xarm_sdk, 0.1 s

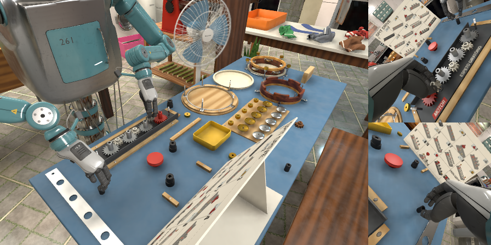R 514 -235 49, 0 0 -100, 99 17 0, 20, tips 15 29 124, 24 64 125, 6 65 126. L 389 80 58, 0 0 -100, -95 31 0, 6, tips 15 -36 124, 24 -57 125, 7 -57 125. Base. Camera 948 -388 560, -51 62 -60, 77 64 1
right.set_servo_cartesian([514.4, -234.8, 49.4, -179.8, 0.2, 99.9])
right.set_gripper_position(180)
right.move_thumb(15.4, 29.2, 124.4)
right.move_index(24.2, 64.3, 125.3)
right.move_middle(6.4, 64.8, 125.6)
left.set_servo_cartesian([389.3, 80.5, 58.3, 179.9, 0.2, -107.8])
left.set_gripper_position(57)
left.move_thumb(15.3, -35.5, 123.7)
left.move_index(23.6, -57.1, 125.0)
left.move_middle(6.6, -56.8, 124.6)
base.move(0.0, 0.0, 0.0)

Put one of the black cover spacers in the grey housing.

right.set_servo_cartesian([515.3, -234.0, 44.4, -179.9, 0.2, 99.9])
right.set_gripper_position(178)
right.move_thumb(15.5, 29.6, 124.4)
right.move_index(24.2, 64.4, 125.3)
right.move_middle(6.4, 64.9, 125.6)
left.set_servo_cartesian([389.3, 80.7, 54.3, 179.9, 0.2, -107.4])
left.set_gripper_position(0)
left.move_thumb(15.3, -48.5, 119.7)
left.move_index(22.0, -49.4, 122.2)
left.move_middle(6.0, -51.4, 122.1)
